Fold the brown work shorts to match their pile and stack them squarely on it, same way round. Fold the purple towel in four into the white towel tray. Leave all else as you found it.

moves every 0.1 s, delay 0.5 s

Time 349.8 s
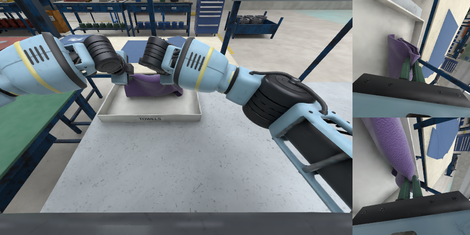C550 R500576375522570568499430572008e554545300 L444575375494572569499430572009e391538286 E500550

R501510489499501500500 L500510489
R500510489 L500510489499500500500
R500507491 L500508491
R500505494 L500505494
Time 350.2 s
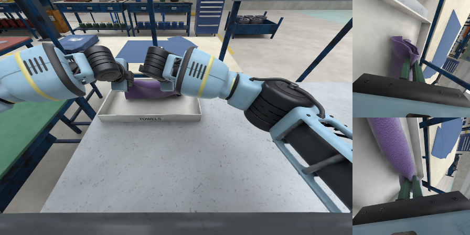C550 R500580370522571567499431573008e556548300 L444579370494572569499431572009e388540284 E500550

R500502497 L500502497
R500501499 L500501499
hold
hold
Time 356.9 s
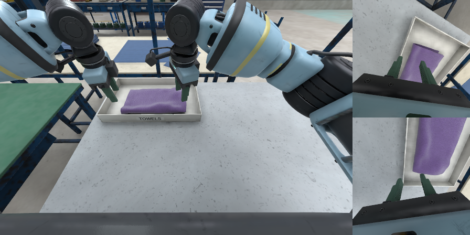C550 R507570337499599514465487593046e573536300 L442570337499599515480486597046e385530281 E500550

R516495492499491499505e518487493 L494495492499494499500
R517497491499490499500 L493497491499494499500
R517496492499490499503 L493496491499495499505
R519498491499490498500 L493499490499495499500
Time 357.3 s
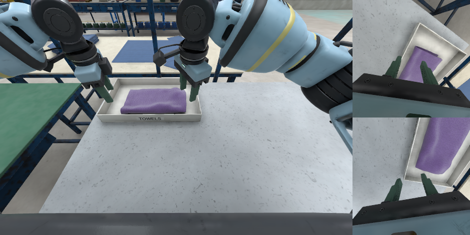C550 R512567334499599513451488587051e579531298 L440567333500599513472488595054e383528279 E500550

R519498491499491498500 L493499491499495500500
R515499493499493498500 L494499492499496500500
R510500495499495499500 L496499495499497500500
R505500497 L498500497
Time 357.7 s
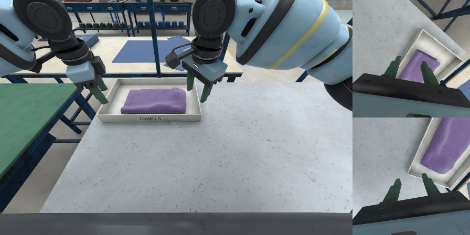C550 R519565330499599512439490579059e587528296 L437565330500599512464489593059e380528276 E500550

hold
hold
hold
R505499496500497499506e507490495 L500498496500497499506
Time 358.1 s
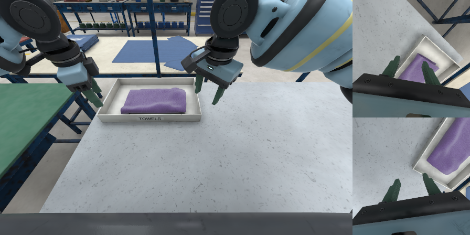C550 R526565327500599511430492571059e594529294 L435565326500599511458490590059e377528274 E500550

R512497491500493499514e514486491 L501496491500493499514
R518493486500490499500e520489488 L501494485500490499500
R522493483500488499508e522498488 L502493482500488499509
R524493482499487498500e523500487 L502493481500487499500
R524492482499487498509 L502492481500486499508
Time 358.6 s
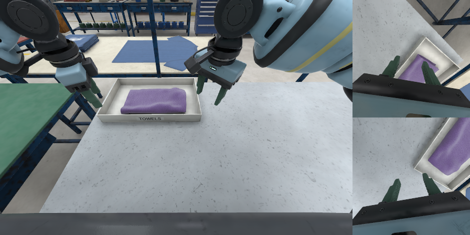C550 R527564326500599510429493570059e595529293 L434565325499599510457491590059e377528273 E500550

R523492482499487498500 L501493481499486499500
R523492482500487498508e523497483 L501492481499487498508
R524493481500486498500e522494481 L502493481499487499500
R524493481499487498508 L502492481499487499509
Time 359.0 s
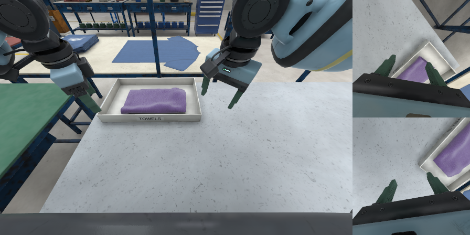C550 R534562321500599510420494559081e603525289 L435563320500599510445491583082e375527271 E500550

R523492482499487499500 L502492481500487499500
R522493483499487498504 L502493482500487499503
R518494486499490498500e516499484 L502494485499490499500
R513496490499493499500e510495487 L501496490499493499500
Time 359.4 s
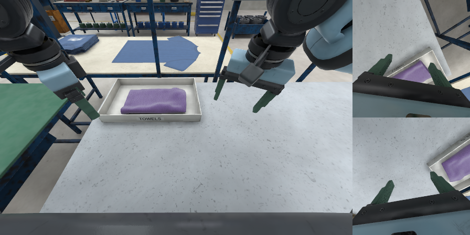C550 R544559313500600510409496542098e612524282 L436559312500600510429493570098e373526268 E500550

R507498495
L499500499500499500500
hold
L500500500
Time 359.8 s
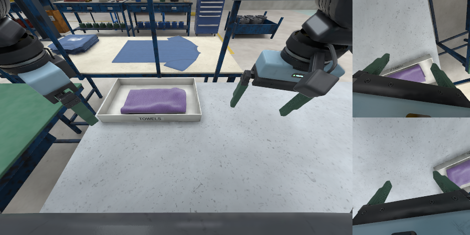C550 R554556304500600509403498523110e621524274 L437556303499600509416494555110e371524265 E500550

E499500
E485497
E458491
E425484
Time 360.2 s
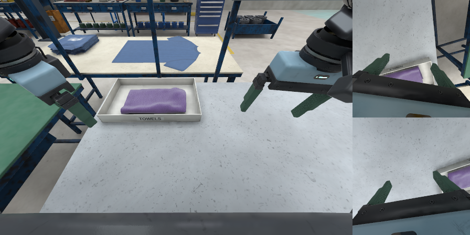C550 R557554302500600509401498516110e624523270 L437555301500600509413495549110e371523265 E500550

E393478
E369473
E355470
E353470
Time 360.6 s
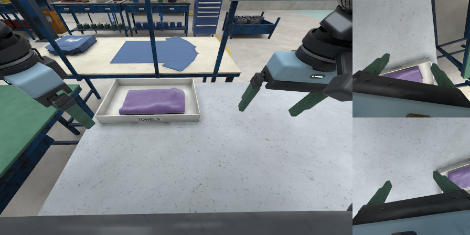C550 R555555303499600508401498513110e623523274 L435555298499600509412495546110e370523261 E498550

E363472
E384476
E415483
hold
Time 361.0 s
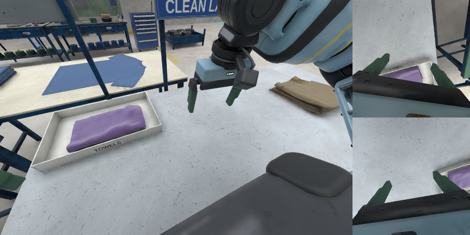C544 R518556319496600507405498468110e592525323 L412557262496600508400495503110e371525199 E472544

hold
hold
hold
hold
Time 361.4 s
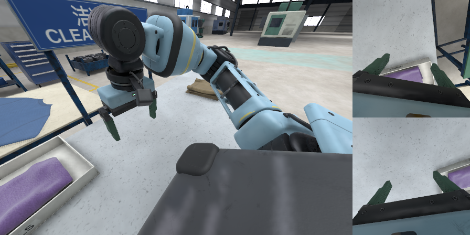C537 R467559314493600504438498422110e527527357 L409559208492600504415495448110e409527133 E439537

hold
hold
hold
hold
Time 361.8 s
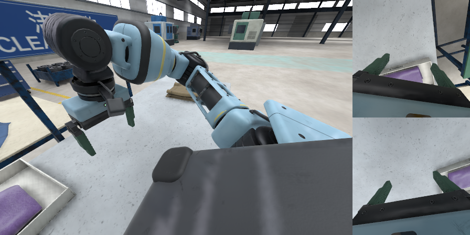C536 R457559309492600503447498415110e512528359 L412559198492600503421495438110e421528123 E432536

hold
hold
hold
hold
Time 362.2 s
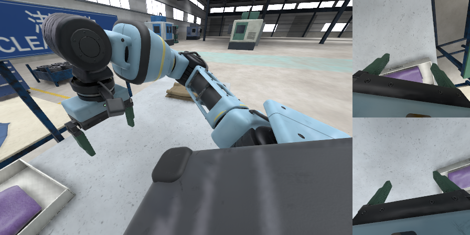C536 R457559309492600503447498415110e511528359 L412559197492600503422495438110e421528123 E432536

hold
hold
hold
hold
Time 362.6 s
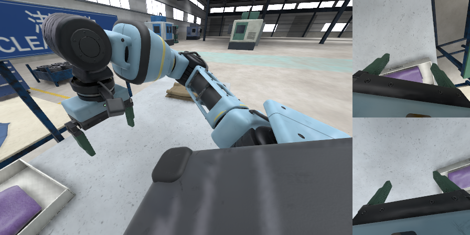C536 R457559309492600503447498415110e511528359 L412559197492600503422495438110e421528123 E432536

done
